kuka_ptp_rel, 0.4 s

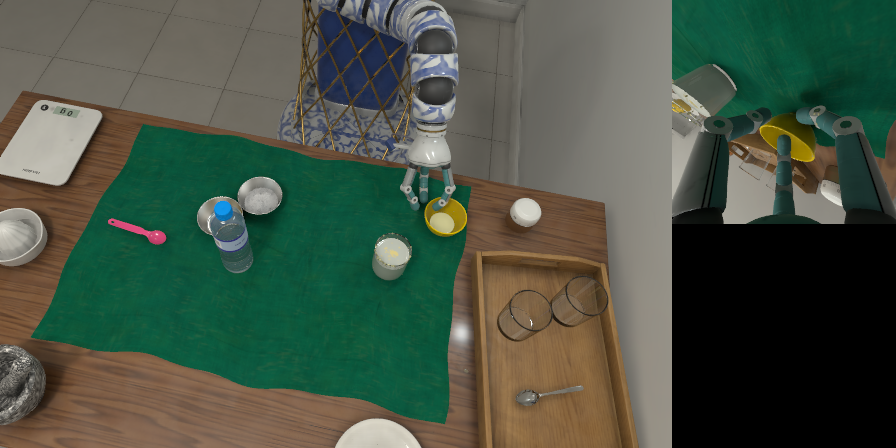R joints -30 10 -30 27 -67 -31 -117, 676 251 50, 55 15 -82, -56 80 -23, 34, tips 0 -25 147, 21 12 147, -21 12 147. Torso joints 425. Camera 1280 133 986, -47 -6 -88, -20 98 5

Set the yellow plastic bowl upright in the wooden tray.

PTP_REL {A1 0.11, A2 -0.02, A3 0.03, A4 -0.03, A5 0.14, A6 0.02, A7 0.04}
GRIP(34.0)
